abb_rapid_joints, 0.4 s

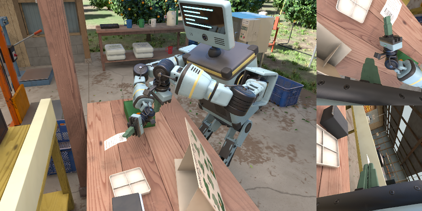R joints 109 20 -114 89 -26 -49 39, 677 8 177, 89 46 -6, 10 -7 99, 0. L joints 127 26 -80 80 106 -95 58, 553 94 330, 0 -25 -97, 1 -97 25, 0. Torso joints 420. Base. Camera 1046 822 835, -50 -72 -48, -82 57 0
T_ROB_R: MoveAbsJ [109.2,19.7,-114.2,89.2,-26.3,-48.8,39.0], vmax, fine, tool0;
T_ROB_R: g_MoveTo 0.3;
T_ROB_L: MoveAbsJ [126.7,26.2,-80.0,80.1,106.0,-94.6,58.1], vmax, fine, tool0;
T_ROB_L: g_MoveTo 0.0;
Set_torso [420.0];
Set_base [0.0,0.0,0.0];

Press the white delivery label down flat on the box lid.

Set_base [-36.0,-65.7,-6.3];
